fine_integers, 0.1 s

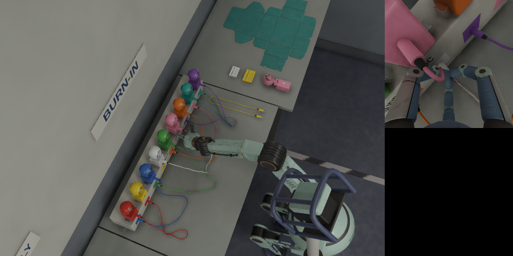R 696 -98 40, 66 -32 -68, -75 -26 -61, 1, tips 0 -5 130, 8 5 134, -9 5 134. Base. Camera 211 709 1868, 22 -42 -88, -92 -40 -4
69592,-9773,4035,-20439,17686,-11463,51,0,-531,12987,849,465,13358,-861,464,13352,0,0,0

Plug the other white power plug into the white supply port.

69595,-9771,4038,-20405,17665,-11474,0,0,-74,12686,-596,-338,12203,585,-343,12212,8,-6,0
